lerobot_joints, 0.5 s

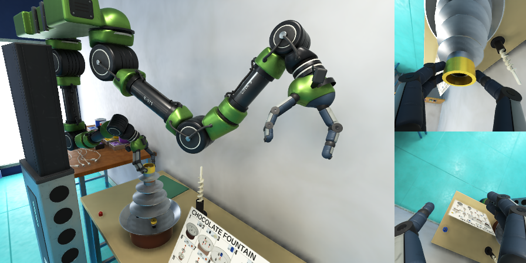R joints 75 52 93 -19 -108 147, 139 -826 669, -52 -4 -85, -38 91 19, 97, tips 0 -58 146, 12 56 147, -12 56 147. L joints -78 -7 124 -40 -90 -89, 234 -176 368, 9 -45 -89, 98 21 -1, 47, tips 0 32 144, 12 -33 146, -12 -32 146. Torso joints 800. Base. Camera -315 -952 810, 72 63 -28, 66 -75 2
{"right_j1.pos": 74.6, "right_j2.pos": 51.6, "right_j3.pos": 92.6, "right_j4.pos": -19.0, "right_j5.pos": -107.6, "right_j6.pos": 147.4, "right_grip.pos": 77, "right_thumb_x.pos": 0.0, "right_thumb_y.pos": -57.6, "right_thumb_z.pos": 145.7, "right_index_x.pos": 11.5, "right_index_y.pos": 56.4, "right_index_z.pos": 146.9, "right_middle_x.pos": -11.5, "right_middle_y.pos": 56.2, "right_middle_z.pos": 146.6, "left_j1.pos": -78.4, "left_j2.pos": -6.8, "left_j3.pos": 123.9, "left_j4.pos": -39.8, "left_j5.pos": -90.2, "left_j6.pos": -89.2, "left_grip.pos": 37, "left_thumb_x.pos": 0.0, "left_thumb_y.pos": 31.8, "left_thumb_z.pos": 144.2, "left_index_x.pos": 11.5, "left_index_y.pos": -32.7, "left_index_z.pos": 146.4, "left_middle_x.pos": -11.5, "left_middle_y.pos": -32.1, "left_middle_z.pos": 146.3, "t1.pos": 800.0, "forward.pos": 0.0, "left.pos": 0.0, "turn_left.pos": 0.0}

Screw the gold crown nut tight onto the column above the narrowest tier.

{"right_j1.pos": 74.6, "right_j2.pos": 51.6, "right_j3.pos": 92.5, "right_j4.pos": -19.0, "right_j5.pos": -107.6, "right_j6.pos": 147.4, "right_grip.pos": 77, "right_thumb_x.pos": 0.0, "right_thumb_y.pos": -58.6, "right_thumb_z.pos": 145.6, "right_index_x.pos": 11.5, "right_index_y.pos": 56.9, "right_index_z.pos": 146.9, "right_middle_x.pos": -11.5, "right_middle_y.pos": 57.1, "right_middle_z.pos": 146.9, "left_j1.pos": -62.1, "left_j2.pos": -8.7, "left_j3.pos": 125.0, "left_j4.pos": -3.0, "left_j5.pos": -68.8, "left_j6.pos": -136.8, "left_grip.pos": 26, "left_thumb_x.pos": 0.0, "left_thumb_y.pos": -2.8, "left_thumb_z.pos": 129.9, "left_index_x.pos": 11.5, "left_index_y.pos": -3.4, "left_index_z.pos": 137.6, "left_middle_x.pos": -11.5, "left_middle_y.pos": -2.9, "left_middle_z.pos": 137.3, "t1.pos": 799.7, "forward.pos": 0.0, "left.pos": 0.0, "turn_left.pos": 0.0}
